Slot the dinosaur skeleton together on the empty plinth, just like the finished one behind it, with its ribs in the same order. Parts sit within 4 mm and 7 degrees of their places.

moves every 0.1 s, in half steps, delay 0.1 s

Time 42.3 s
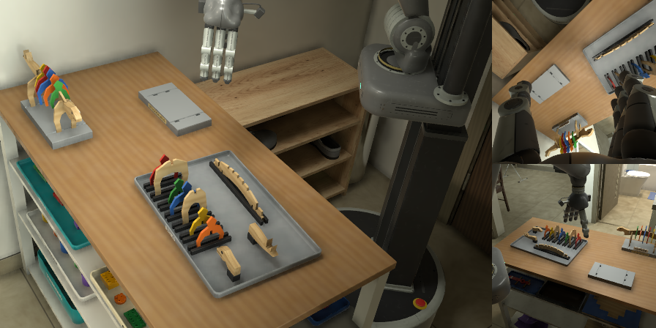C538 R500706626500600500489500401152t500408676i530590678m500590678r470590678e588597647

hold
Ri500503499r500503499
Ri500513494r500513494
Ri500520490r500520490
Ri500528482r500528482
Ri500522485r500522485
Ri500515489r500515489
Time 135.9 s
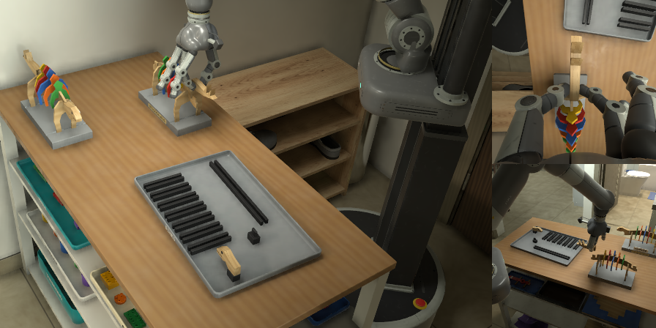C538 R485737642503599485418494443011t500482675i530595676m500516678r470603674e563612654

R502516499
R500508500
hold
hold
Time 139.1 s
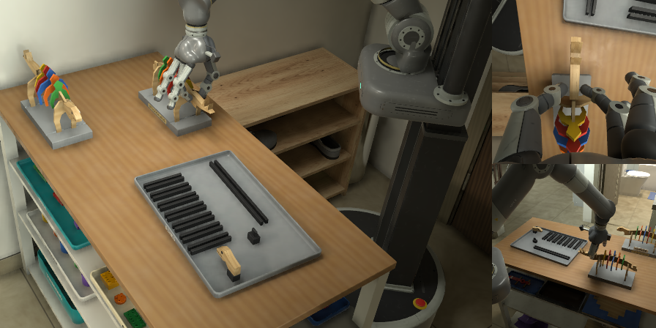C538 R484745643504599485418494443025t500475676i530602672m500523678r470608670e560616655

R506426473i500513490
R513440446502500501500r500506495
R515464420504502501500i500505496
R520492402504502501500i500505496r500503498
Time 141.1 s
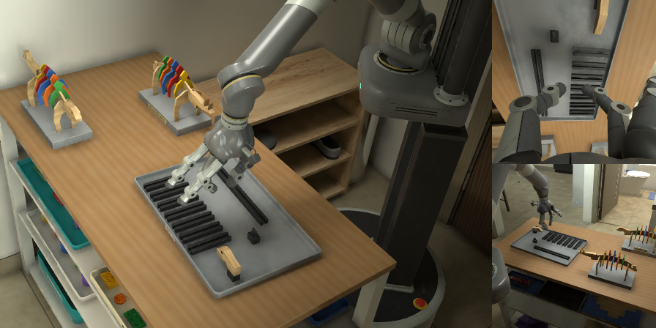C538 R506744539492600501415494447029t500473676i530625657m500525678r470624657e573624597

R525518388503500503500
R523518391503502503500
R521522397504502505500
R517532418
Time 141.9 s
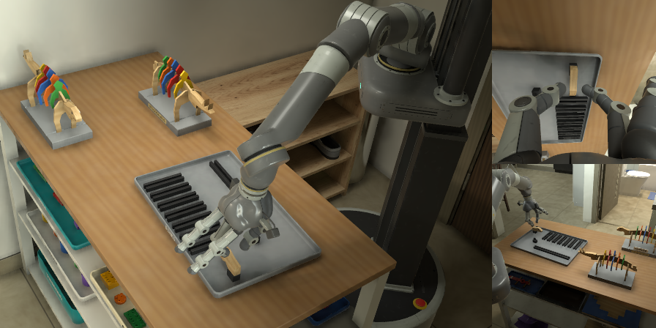C538 R514756501488599506415493448029t500473676i530625657m500525678r470624657e576654573

R500508500
R500502500500500500500
R501500502
hold
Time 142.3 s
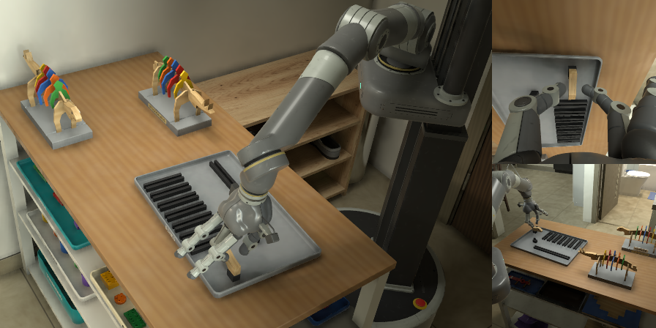C538 R514758500488599505415493448029t500473676i530625657m500525678r470624657e576655572

hold
R500520500
R500538500
R501542502
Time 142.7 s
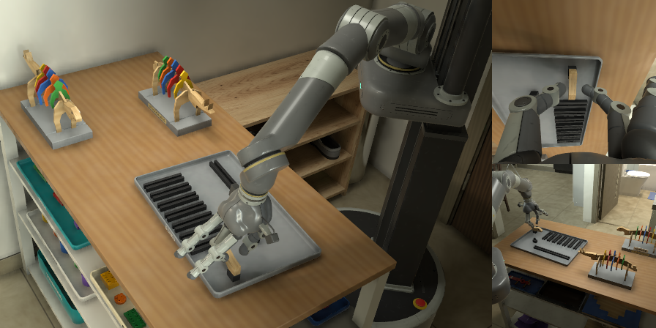C538 R514759500488599505415493448029t500473676i530625657m500525678r470624657e576656572

R500532500t500504500m500495500
R502522501
R500510500t500504500m500495500
Rt500504500m500495500
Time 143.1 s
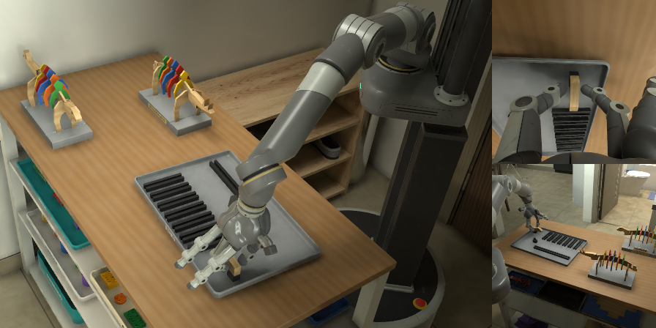C538 R514767501488599506415493448023t500475676i530625657m500522678r470624657e575660571

Rt500504500m500495500
Rt500504500m500495500
R500500500t500504500m500494499
Rt500499500m500498499
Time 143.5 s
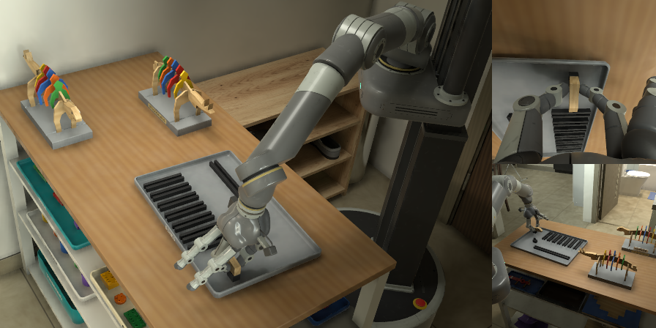C538 R514767501488599505415493448015t500479676i530625657m500517679r470624657e575660571

Rt500504498i500498502m500491496r500498502
Rt500510496i500494505m500483493r500493506
Rt500514494i500493506m500478490r500493506
Rt500513495i500493506r500492506
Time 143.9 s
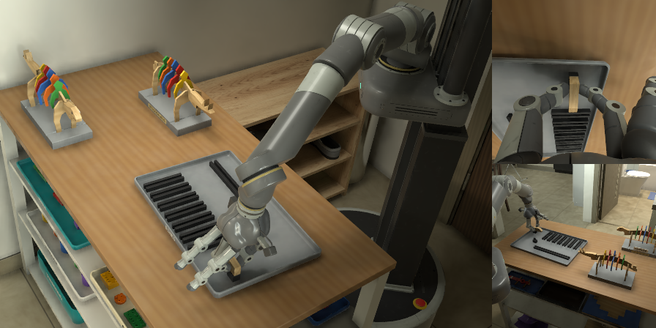C538 R514768501488599505415493448012t500480675i530623659m500516678r470622659e575660571

Ri500492506r500492506
Ri500492506r500492506
Ri500492506r500492505
Ri500492505r500492505
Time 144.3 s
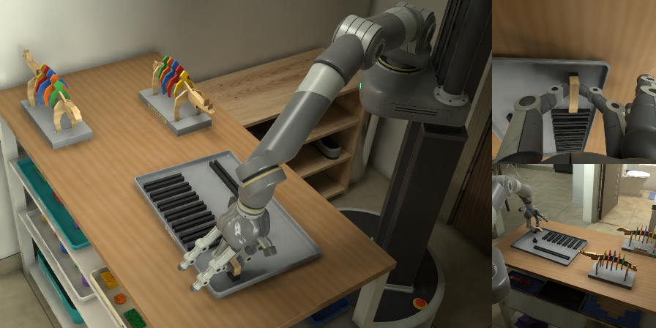C538 R514768501488599505415493448011t500481675i530613666m500515678r470613666e575660571

R502498501r500492505
Ri500497502r500492505
Ri500496502r500492505
R500498500
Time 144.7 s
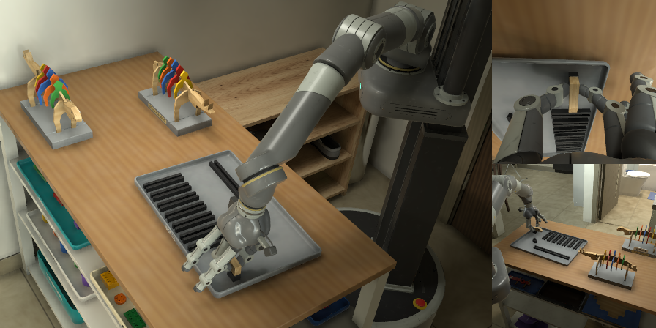C538 R514768501488599505415493448011t500481675i530606671m500515678r470603672e575660571

hold
R500486500i500497502r500499500
R500466500i500496502
R497444511
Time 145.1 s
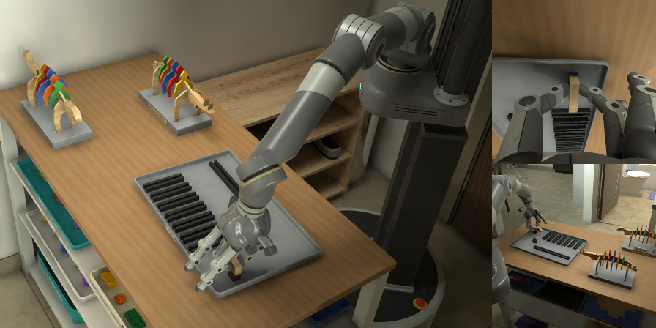C538 R514767501488599505415493448011t500481675i530602673m500515678r470598676e575659571

R490428530i500499500r500498501
R481432556i500499500r500497501
R473454583i500498500
R466472602502498499500
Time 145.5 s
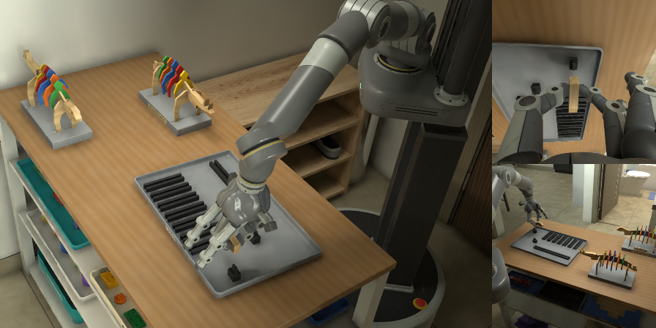C538 R512753507488599505415492448011t500481675i530599675m500515678r470596676e576646576

R462478610i500497501
R463478612
R465480611
R463480614502498499500
